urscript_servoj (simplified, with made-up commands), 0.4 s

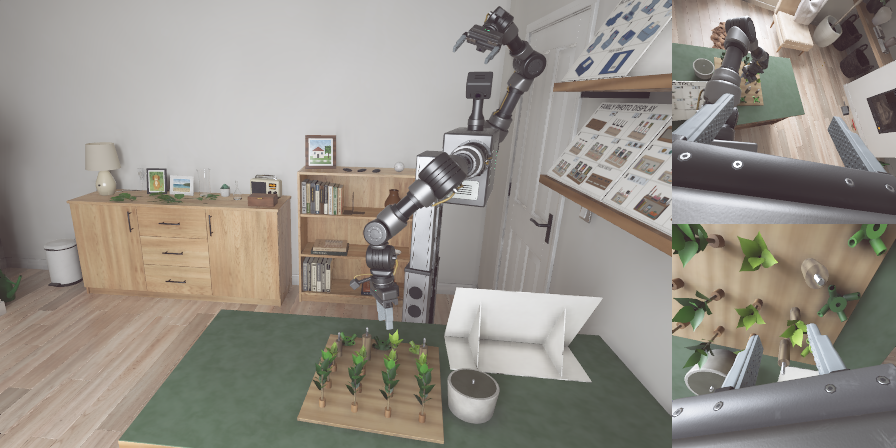R joints 3 95 -136 91 49 5 49, -78 -684 971, 11 1 -99, -64 76 -6, 52. L joints 154 -6 -39 77 -57 45 159, 30 -176 1772, -32 -74 -59, -93 13 35, 110. Torso joints 930. Base. Camera 248 -1785 1627, -39 87 -29, 91 41 1
right: servoj([0.0493, 1.6499, -2.3650, 1.5818, 0.8554, 0.0834, 0.8636])
right: rq_move(134)
left: servoj([2.6933, -0.1019, -0.6879, 1.3423, -0.9949, 0.7775, 2.7788])
left: rq_move(0)
set_torso([0.930])
set_base([0.000, 0.000, 0.0000])

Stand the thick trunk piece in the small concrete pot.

right: servoj([-0.3115, 1.4800, -2.1622, 1.4475, 0.9096, -0.0089, 0.4853])
left: servoj([2.6953, -0.1018, -0.6892, 1.3371, -0.9955, 0.7811, 2.7759])
set_torso([0.929])
set_base([0.000, 0.000, -0.0006])
